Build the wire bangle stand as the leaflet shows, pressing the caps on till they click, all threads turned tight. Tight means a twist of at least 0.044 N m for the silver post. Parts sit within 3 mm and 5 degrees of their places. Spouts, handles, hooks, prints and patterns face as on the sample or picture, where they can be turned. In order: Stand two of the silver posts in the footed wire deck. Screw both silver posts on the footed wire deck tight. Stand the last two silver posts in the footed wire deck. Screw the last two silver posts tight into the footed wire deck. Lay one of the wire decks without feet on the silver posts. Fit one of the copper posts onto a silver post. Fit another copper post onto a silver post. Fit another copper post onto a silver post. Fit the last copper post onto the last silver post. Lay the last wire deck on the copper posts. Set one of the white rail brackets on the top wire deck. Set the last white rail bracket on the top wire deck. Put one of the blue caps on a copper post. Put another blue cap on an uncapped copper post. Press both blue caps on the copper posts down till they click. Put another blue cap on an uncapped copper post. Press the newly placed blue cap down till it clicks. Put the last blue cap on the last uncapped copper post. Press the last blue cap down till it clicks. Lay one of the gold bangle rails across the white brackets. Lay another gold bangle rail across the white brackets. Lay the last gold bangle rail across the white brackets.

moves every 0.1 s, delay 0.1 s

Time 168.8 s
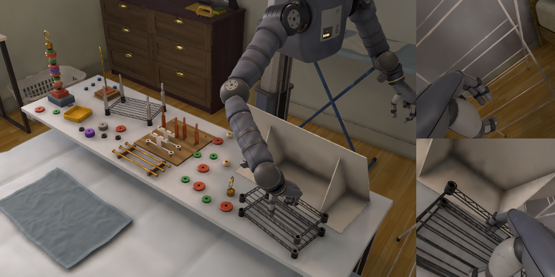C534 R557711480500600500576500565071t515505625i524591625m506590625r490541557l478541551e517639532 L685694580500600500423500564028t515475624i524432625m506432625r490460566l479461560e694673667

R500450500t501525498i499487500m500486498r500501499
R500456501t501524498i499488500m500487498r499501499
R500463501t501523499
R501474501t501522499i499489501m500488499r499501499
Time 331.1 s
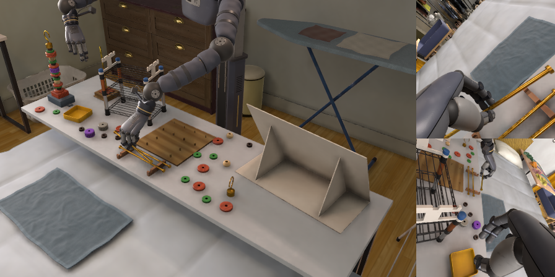C534 R363669665500600500541500409027t515526624i524568625m506568625r490540566l479539560e385616755 L427711564500600499581500558004t515463625i524444625m507444625r490459563l479461557e515638613

L496468519500530500500
L496471520500530500500i499501500
L496473520501530500500t501496499r500500501l500500501
L497474520501529500500m500502499
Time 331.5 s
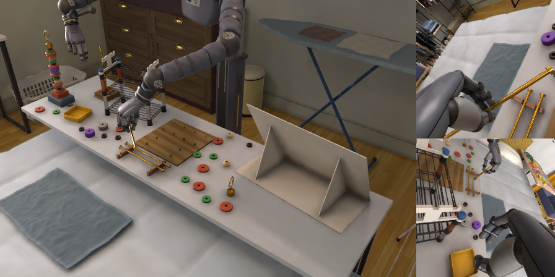C534 R363669665500600500541500409027t515526624i524568625m506568625r490540566l479539560e385616756 L426699571500600499597500524004t515463625i524444626m506444626r490459562l479460556e519634611

L496475521501529500500
L496477521500529500500t500497499r500500501
L495478522500530500500l500500501
L495478522501529499500
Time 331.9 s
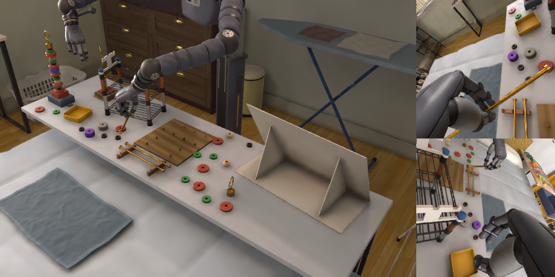C534 R363669665500600500541500409027t515526624i524568625m506568625r490540566l479539560e385616756 L424688581500600499597500476005t515463625i524443626m506444626r490459564l479460557e516631610

L495478523501529499500
L496479524500529500500r500500501
L496479525500529500500e482490501
L495478526500529500500e478488501
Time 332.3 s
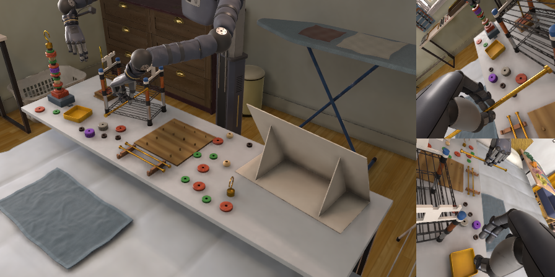C534 R363669665500600500541501409027t515526624i524568625m506568625r490540566l479539560e385616756 L422679591500600499578500438005t515464625i524443626m506444626r490459565l479460558e508628611

L495479527500529499500
L495479528501529499500
L495479530501529499500
L494479532500529500500
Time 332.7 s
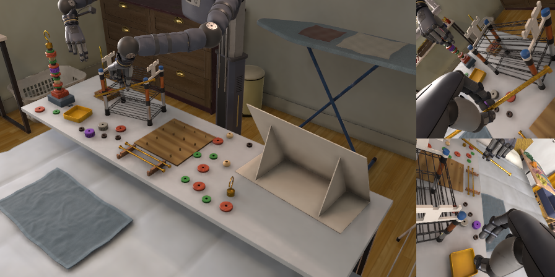C534 R363669665500600500541500409027t515526624i524568625m506568625r490540566l479539560e385616756 L420670603500600500545500411005t515464625i524443626m506444626r490459565l479460558e498624612

L494478534500528500500
L493477537500528499500
L493477541500529499500
L492477544501528500500e475488510
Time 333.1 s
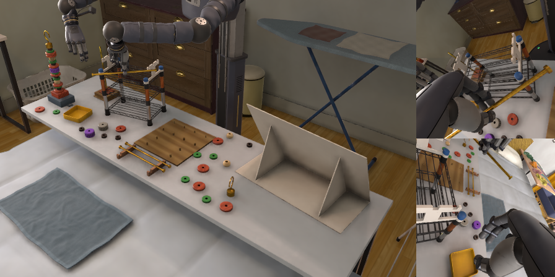C534 R363669664500600500541501409027t515526624i524568625m506568625r490540566l479539560e385616756 L417660619500600499504499400005t515464625i524443626m506444626r490459565l479460558e488621616

L491478547501526500500e476488511
L491479550500523500500e477483510
L492483551500519500500e480480509
L492489548501514499500e482486511
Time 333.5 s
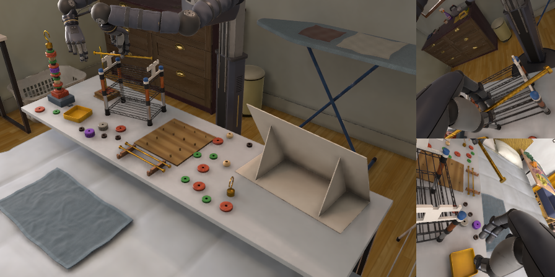C534 R363670665500600500541501409027t515526624i524568625m506568625r490540566l479539560e385616756 L414653637500600499472499404005t515464625i524443626m506444626r490459565l479460558e481616619

L493498539501509499500
L495508526500505500500
L498514514
L500516505
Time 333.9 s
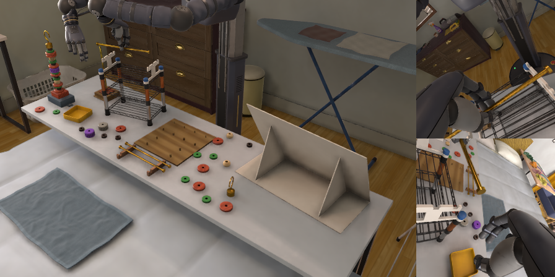C534 R363669665500600500541500409027t515526624i524568625m506568625r490540566l479539560e385616756 L411653652500600500461500408005t515464625i524443626m506444626r490459565l479460558e475614623

L501512501501500500500
L500505500
hold
hold
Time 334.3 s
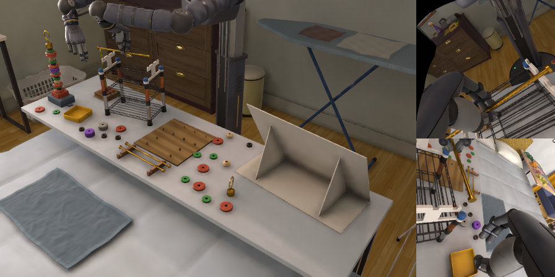C534 R363669665500600500541500409027t515526624i524568625m506568625r490540566l479539560e385616756 L411657652500600500461501408005t515464625i524443626m506444626r490459565l479460558e474616624

hold
L501504500
L502508500500501500500
L502515500499502500500
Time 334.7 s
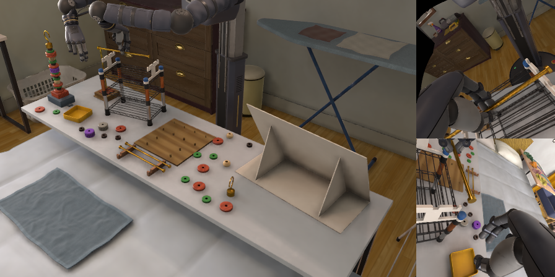C534 R363669665500600500541500409027t515526624i524568625m506568625r490540566l479539560e385616756 L412659653500600500460501408005t515464625i524443626m506444626r490459565l479460558e475617624

L502519500499503500500
L502519500
L502516500500502500500
L502512500
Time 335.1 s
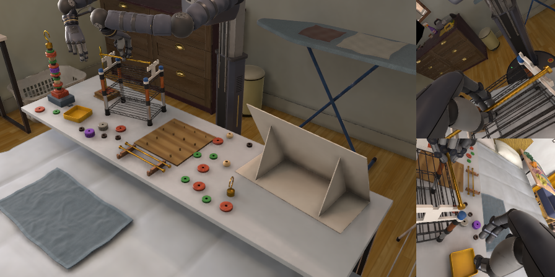C534 R363669665500600500541500409027t515526624i524568625m506568625r490540566l479539560e385616756 L412666652501600500457500410005t515464625i524443626m506444626r490459565l479460558e475621625

L501509500
L500507500
L500506501
L500504501
